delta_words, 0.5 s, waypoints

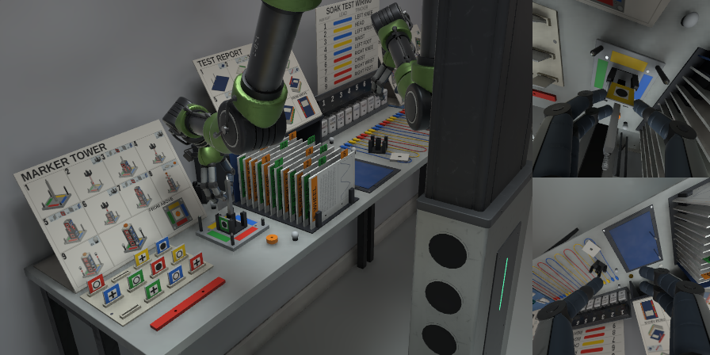R 327 451 1495, -15 95 27, -86 0 -50, 49, tips 0 -34 145, 12 33 146, -12 33 146. L -150 617 1228, 19 97 -18, 48 8 88, 30, tips 0 24 145, 12 -27 147, -12 -18 145. Base. Camera 715, -3 43 90, 100 6 0

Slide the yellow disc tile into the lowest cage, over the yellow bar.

R right 0 open 1t500500500i500500500m500500500 L right 1 down 25 near 1 tipnear 2 tipleft 1 close 15t500493498i500511497m500500500 B500500500
